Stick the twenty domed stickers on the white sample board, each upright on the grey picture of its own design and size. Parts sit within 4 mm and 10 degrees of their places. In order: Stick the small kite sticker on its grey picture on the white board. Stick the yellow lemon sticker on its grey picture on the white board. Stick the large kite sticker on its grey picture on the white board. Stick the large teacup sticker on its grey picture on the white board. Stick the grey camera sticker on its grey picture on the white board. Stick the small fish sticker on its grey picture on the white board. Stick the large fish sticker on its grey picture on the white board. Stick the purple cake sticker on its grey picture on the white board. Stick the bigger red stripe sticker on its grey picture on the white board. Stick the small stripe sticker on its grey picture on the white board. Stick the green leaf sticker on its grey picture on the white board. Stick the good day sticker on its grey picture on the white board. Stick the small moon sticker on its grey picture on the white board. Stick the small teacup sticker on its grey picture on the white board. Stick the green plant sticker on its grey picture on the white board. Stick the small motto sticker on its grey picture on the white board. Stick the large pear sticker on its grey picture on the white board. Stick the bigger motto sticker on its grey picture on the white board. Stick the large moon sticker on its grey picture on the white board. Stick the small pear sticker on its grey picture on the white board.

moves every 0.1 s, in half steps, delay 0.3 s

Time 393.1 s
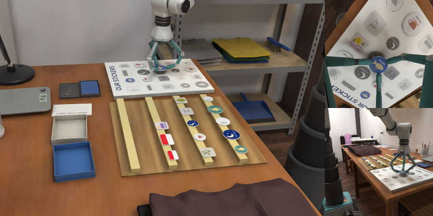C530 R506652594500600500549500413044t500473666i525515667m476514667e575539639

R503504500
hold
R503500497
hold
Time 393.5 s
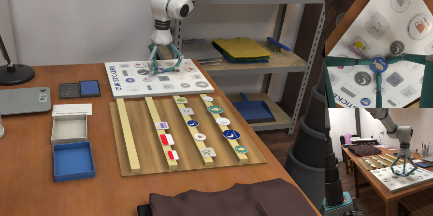C530 R506657596500600500550500413044t500473666i525515667m476514667e575540639

hold
Rt500505498i493496497m506497497
Rt500501500i500500501m501500500
Rt500499500i501500501m499500500
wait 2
R503492497
R502482494i500501501
R502466486t500500501
R502454473i500500499m499501500
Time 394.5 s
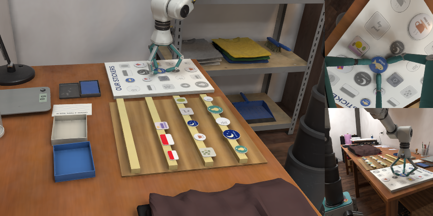C530 R506657596500600500550500413045t500472666i526515667m475514666e575540639

R504450446499502502500t500499501m499501501
R506454419
R505468389i500500501
R504480370e454536459
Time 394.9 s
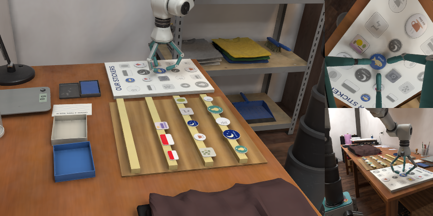C530 R506654595500600500550500413046t500471666i526515668m475514666e575539639

R504492362t500499500e444542448
R506496359500502500500
R506498359
R506496356
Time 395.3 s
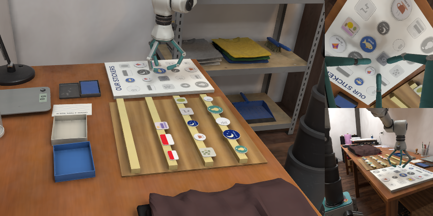C530 R506647578499600500549500413047t500471667i526515668m474515667e571542635

R505496358
R506498356
R506498359500502500500
R506498359
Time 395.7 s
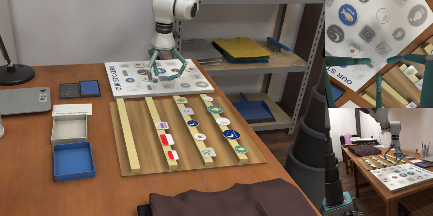C530 R507647554499600500548500412047t500470667i526515668m474515667e561550625

R506498359
R506498359e454530393
R505498358
R505500360500502500500
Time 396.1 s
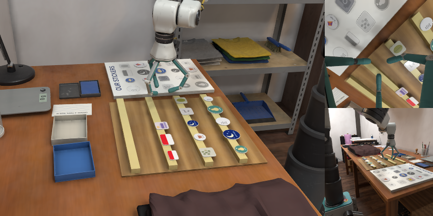C530 R508647530500600500548500412047t500470667i526515668m474515667e552558609

R506508375
R505514395
R504520427
R503522456
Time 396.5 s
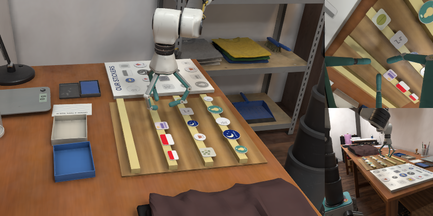C530 R508647506500600500547500412047t500470667i526515668m474515667e544564590

R502518479
R502510491
R501504496499500502500
hold
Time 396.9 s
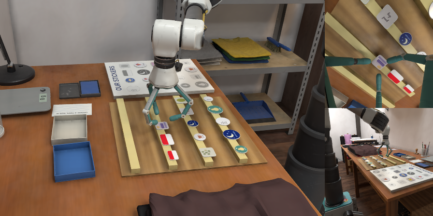C530 R509651492501600501547500412047t500470667i526515668m474515667e542567576

hold
hold
hold
R503506500
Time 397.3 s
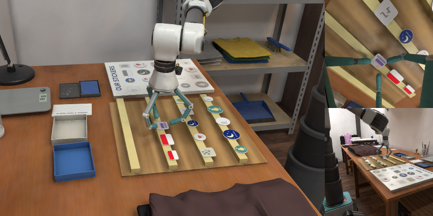C530 R509652491500600500547500411047t500470667i526515668m474515667e542568575

R503514500
R503518500
R501516498
hold
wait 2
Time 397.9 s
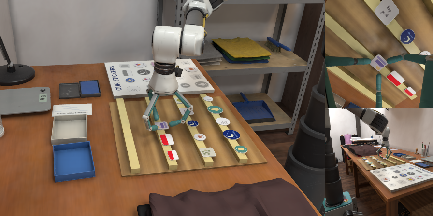C530 R509654491500600500547500412047t500470667i526515668m474515667e543569575

Rt500502501i498499500m502499500
Rt500504501i496498500m504498500
Rm504498500
Rt500505500i500500499m504498500
Rt500503498i495497497m503498498
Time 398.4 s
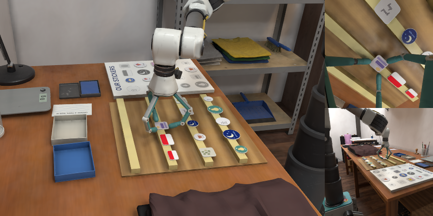C530 R509656491500600500547500411045t500471667i525514668m475514667e543569575

Rt500503498i494497497m503498498
Rt500504498i492496497m504497498
Rm505497498
Rt500506498i491495497m506497498
Ri490495497m507497497
Rt500507497i490494496m508496497
hold
Rt500508497i488493495m510495496
hold
Rt500510496i486493494m511494495
hold
Rt500511495i485492493m512493494
R501498498
R501496498
R503488500
R505480504
R508472515
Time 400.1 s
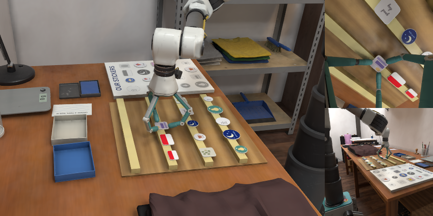C530 R509656491500600500547500412039t500474666i524514667m478512667e543569575

R513466532
R520466554500498500500
R530470580
R538480600
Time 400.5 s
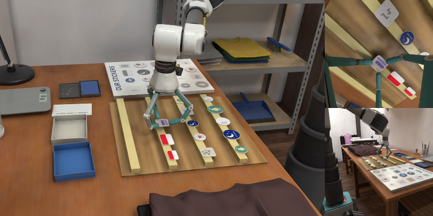C530 R509653492500600500547500411039t500474666i524514667m478512667e543569576

R544488613
R544494618e540470614
R546496620
R546498620501498498500
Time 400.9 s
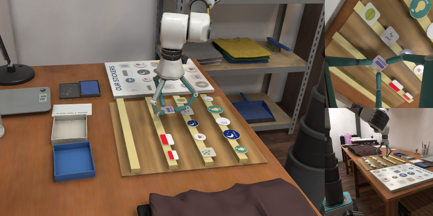C530 R514648506500600500547500412039t500474666i524514667m478512667e545566589

R546498620
R546498620
R544498621
R546498620t500511496i485491493m513494494
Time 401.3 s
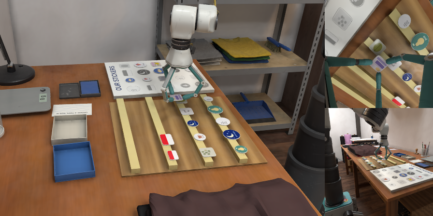C530 R521648526500600500548500412039t500474666i524514667m478512667e553561608

R544498621500498500500
R546498620
R546498620
R544498618501498498500
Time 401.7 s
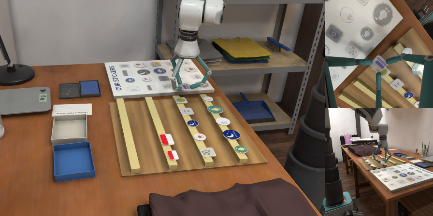C530 R528648547500600500548500412039t500475667i524514667m478512667e564553626

R546500620
R542510614
R537522602
R531532578502498501500
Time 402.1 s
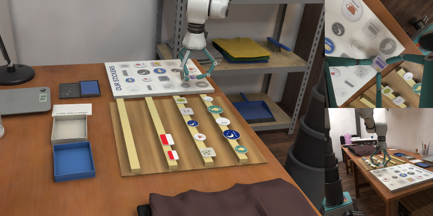C530 R536648568500600500549500413039t500475667i524514667m478512667e577541639

R520536551
R512532526
R505524512
R505516504
